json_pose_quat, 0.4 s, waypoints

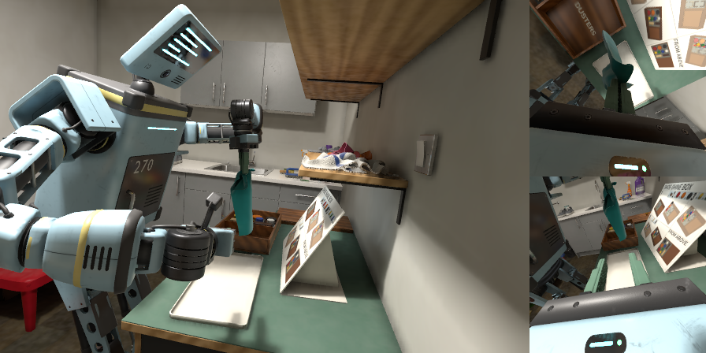R 407 -229 1021, -9 98 -17, 100 9 1, 39. L 371 125 1123, 12 -5 -99, 75 -65 13, 3. Base. Camera 613 -847 1259, -17 97 -15, 98 18 9
{"right": {"position": [0.407, -0.229, 1.021], "rotation": [0.472, -0.514, -0.567, -0.438], "gripper": 0.039}, "left": {"position": [0.371, 0.125, 1.123], "rotation": [0.050, 0.906, 0.418, 0.046], "gripper": 0.003}, "base": [0.000, 0.000, 0.000]}

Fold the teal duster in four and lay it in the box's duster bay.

{"right": {"position": [0.407, -0.229, 1.020]}, "left": {"position": [0.362, 0.164, 1.125], "rotation": [0.045, 0.850, 0.522, 0.051], "gripper": 0.000}}
